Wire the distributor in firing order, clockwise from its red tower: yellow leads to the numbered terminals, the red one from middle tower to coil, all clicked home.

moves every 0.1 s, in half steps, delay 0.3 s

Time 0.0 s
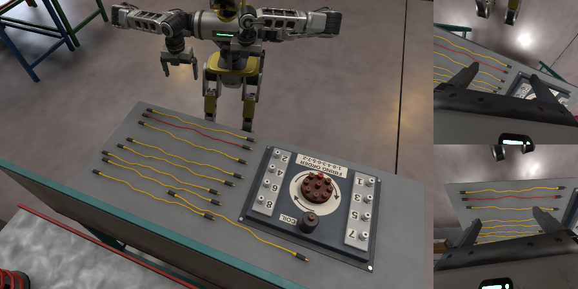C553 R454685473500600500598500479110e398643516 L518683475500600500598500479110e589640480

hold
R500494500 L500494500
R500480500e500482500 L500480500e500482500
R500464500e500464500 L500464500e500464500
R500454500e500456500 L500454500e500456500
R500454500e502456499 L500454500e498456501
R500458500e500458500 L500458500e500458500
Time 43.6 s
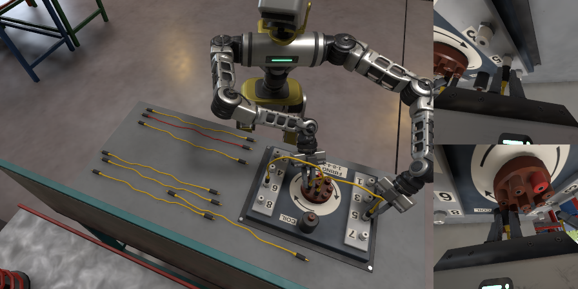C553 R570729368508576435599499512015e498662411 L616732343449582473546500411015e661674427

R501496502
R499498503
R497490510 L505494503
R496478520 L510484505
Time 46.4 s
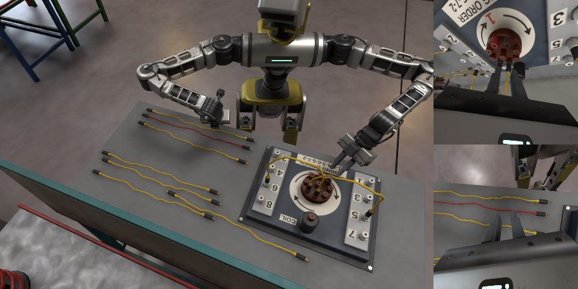C553 R482724444502588547600499498021e424670465 L586714376452584474546499411021e668664435

R395540552503470503500 L443504526502504499500
R395536551503470503500 L441504526
R392530549503466503500 L439504527500502500500
R389522546506462504503 L438502528499502498512
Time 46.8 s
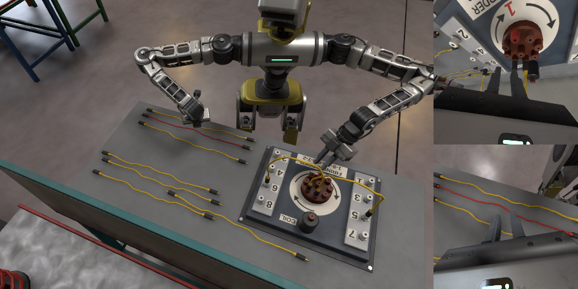C553 R456735457489586549598499522021e421666486 L572715383452584476545500410021e663664428

R385512541510458505500 L435502526500504500500
R381502536513454508503e511482545 L433502527500504500525
R379494530515450512500 L430502530
R380490526515448514503 L424502532500502500512
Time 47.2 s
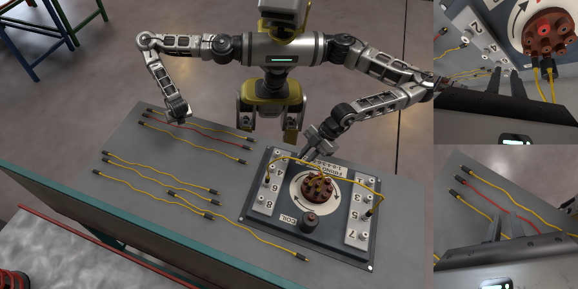C553 R432740468474583548588500548024e423660500 L558716389452584477543500410033e654665420

R381488523514446516500 L414504533
R388490519513448519503 L407504536501504502513e412498458
R415504512510460516500 L411502537499504504500e419500468
R445518506506474511503e499500498 L426500530497504505513
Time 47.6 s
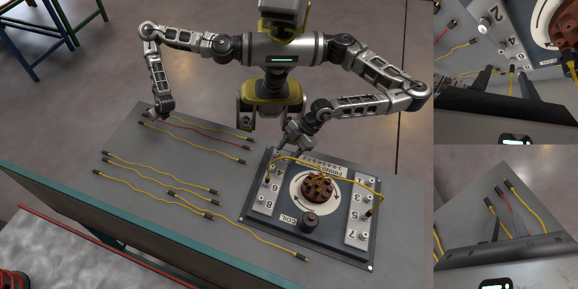C553 R408739474451575544567500574030e425654508 L543716395452585478542500409058e639666410

R473526501 L453498516497504505500
R491526499501496502500 L477496506499504504500
R500514500 L492496501499502504500
L498500501
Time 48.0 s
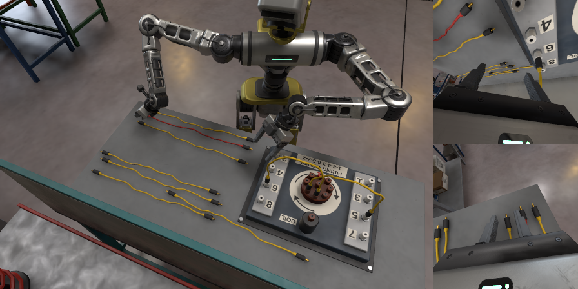C553 R392740477434567534546500589036e426653509 L525717402449583478539500408084e625666405

hold
hold
R501516497498500501494
R501530497
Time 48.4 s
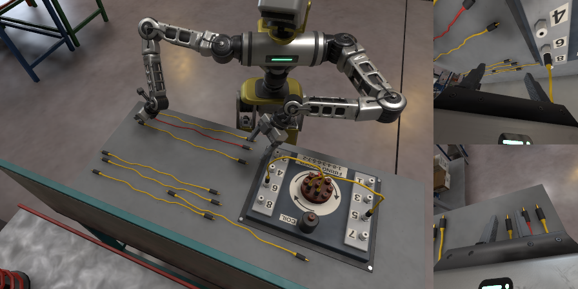C553 R391743477433567533545500589036e425653507 L524716402447582478538500407084e624667405

R501538497
R501540497
R501538497499500498500
R502534499
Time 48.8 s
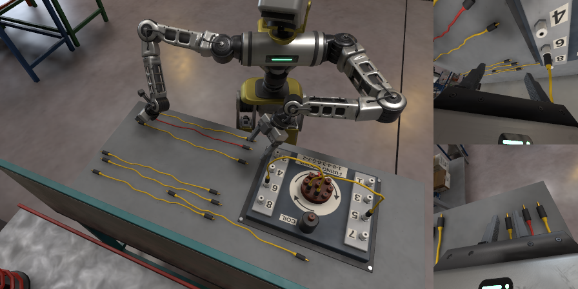C553 R392747476433567533545501589030e424656504 L524716402447582479538500407084e624667405

R502526499
R500516500
R500508500
R500502500500500500470
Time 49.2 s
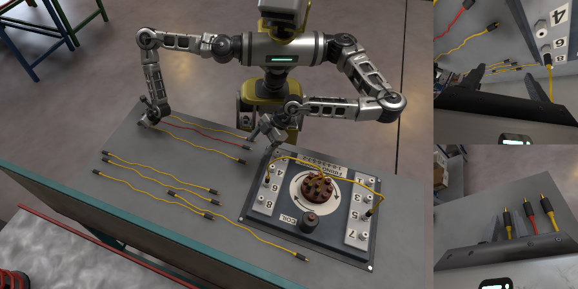C553 R392756476434567533545501589030e422660499 L524716402447582478538500407084e624667405

R500500500
hold
hold
R500498500
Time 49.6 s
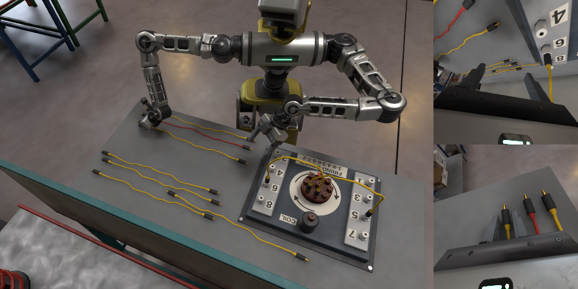C553 R392757476434567533545501589015e422660498 L524716402447582478538500407084e624667405

R500486500
R503472497499502498500
R513452487494512489500
R523434475489522480500
R535422465483530474500e517482549
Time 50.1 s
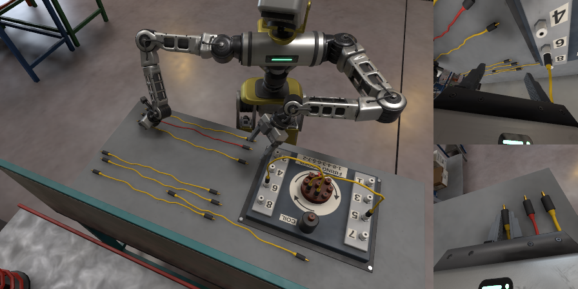C553 R392754476434568533545501589015e423658500 L524716402447582478538500407084e624667405

R545418457477536470500e517496549
R552416455474538467500e515496539
R559414455469536466500e515500537
R566414457466532469500
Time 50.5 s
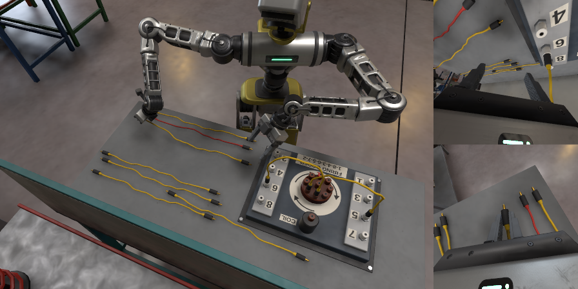C553 R399737468456583535564501577015e426654511 L524716402447582479538500407084e624667405

R571414459465528472500
R578416463466520474500
R585416465466514474500
R590418465466508476500e513522527
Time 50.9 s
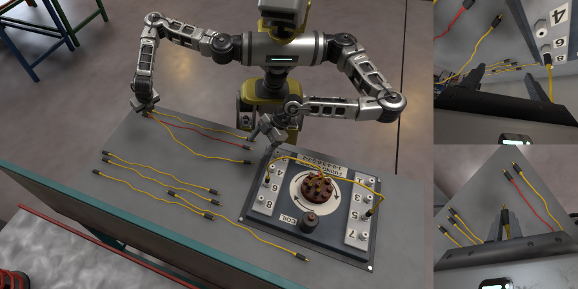C553 R416716458487598516582501558015e430655519 L524716402447582478538500407084e624667405

R592420467467504477500e509528520
R592420467467500477500
R591418463469496477500
R591418458470492479500
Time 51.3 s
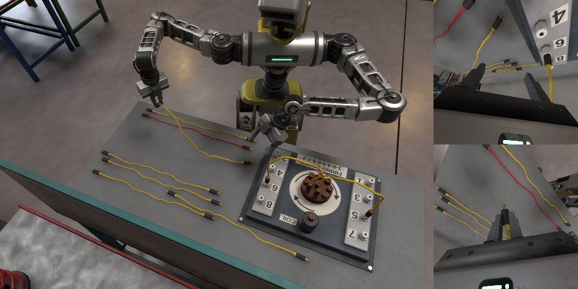C553 R433699451502600494584501554015e433659525 L524716402447582479538500407084e624667405

R590418453470488479500
R583416446471486476500
R576414438473486477500
R564416432476486479500e464500407
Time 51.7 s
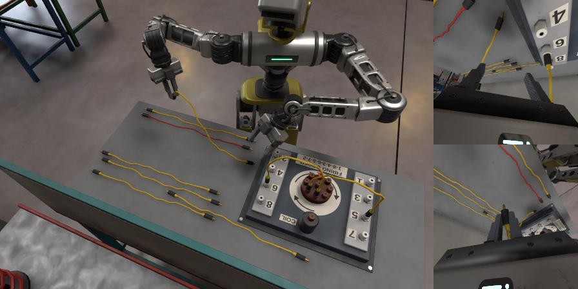C553 R453681443519594472581501558015e431662522 L524716402447582478538500407084e624667405

R551420428479486482500
R541430429484490484500
R536444437488494489500 L500500500
R534464450 L496508499
